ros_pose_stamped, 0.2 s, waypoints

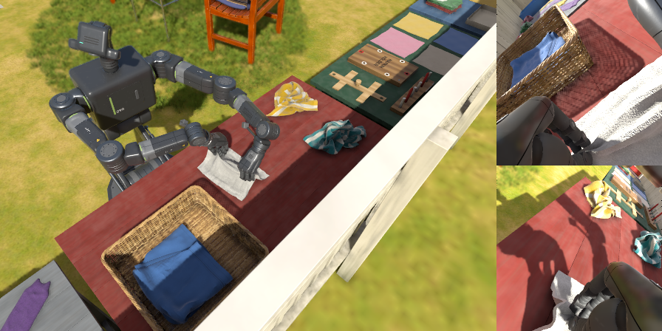R 489 181 846, 0 0 -100, -4 100 0, 1, tips 12 37 124, 19 53 126, 1 52 126, -12 47 122, -28 50 109. L 670 192 845, 0 0 -100, -10 99 0, 2, tips 15 -35 124, 21 -52 126, 4 -52 126, -12 -47 121, -27 -49 109. Base. Camera 1265 -360 1951, -45 42 -79, 67 74 2
right_pose: {position: {x: 0.4892, y: 0.1811, z: 0.8456}, orientation: {x: 0.018, y: -1.000, z: 0.001, w: 0.001}}
right_gripper: {position: 0.0008}
right_thumb: {thumb_x: 0.0121, thumb_y: 0.0365, thumb_z: 0.1244}
right_index: {index_x: 0.0195, index_y: 0.0530, index_z: 0.1260}
right_middle: {middle_x: 0.0012, middle_y: 0.0516, middle_z: 0.1263}
right_ring: {ring_x: -0.0124, ring_y: 0.0472, ring_z: 0.1218}
right_little: {little_x: -0.0280, little_y: 0.0495, little_z: 0.1093}
left_pose: {position: {x: 0.6703, y: 0.1924, z: 0.8449}, orientation: {x: 0.052, y: -0.999, z: 0.001, w: 0.001}}
left_gripper: {position: 0.0024}
left_thumb: {thumb_x: 0.0151, thumb_y: -0.0346, thumb_z: 0.1245}
left_index: {index_x: 0.0209, index_y: -0.0515, index_z: 0.1260}
left_middle: {middle_x: 0.0044, middle_y: -0.0525, middle_z: 0.1261}
left_ring: {ring_x: -0.0123, ring_y: -0.0471, ring_z: 0.1213}
left_little: {little_x: -0.0271, little_y: -0.0490, little_z: 0.1095}
base: {forward: 0.0000, left: 0.0000, turn_left: 0.000}

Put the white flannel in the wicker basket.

right_pose: {position: {x: 0.4892, y: 0.1811, z: 0.8616}, orientation: {x: 0.015, y: -1.000, z: 0.001, w: 0.002}}
right_gripper: {position: 0.0000}
right_thumb: {thumb_x: 0.0200, thumb_y: 0.0745, thumb_z: 0.1052}
right_index: {index_x: 0.0196, index_y: 0.0311, index_z: 0.1158}
right_middle: {middle_x: 0.0051, middle_y: 0.0395, middle_z: 0.1200}
right_ring: {ring_x: -0.0121, ring_y: 0.0475, ring_z: 0.1212}
right_little: {little_x: -0.0279, little_y: 0.0495, little_z: 0.1093}
left_pose: {position: {x: 0.6703, y: 0.1924, z: 0.8609}, orientation: {x: 0.053, y: -0.999, z: -0.001, w: 0.002}}
left_gripper: {position: 0.0000}
left_thumb: {thumb_x: 0.0200, thumb_y: -0.0720, thumb_z: 0.1060}
left_index: {index_x: 0.0184, index_y: -0.0290, index_z: 0.1154}
left_middle: {middle_x: 0.0048, middle_y: -0.0424, middle_z: 0.1204}
left_ring: {ring_x: -0.0123, ring_y: -0.0468, ring_z: 0.1212}
left_little: {little_x: -0.0270, little_y: -0.0490, little_z: 0.1095}
base: {forward: 0.0002, left: -0.0003, turn_left: 0.000}
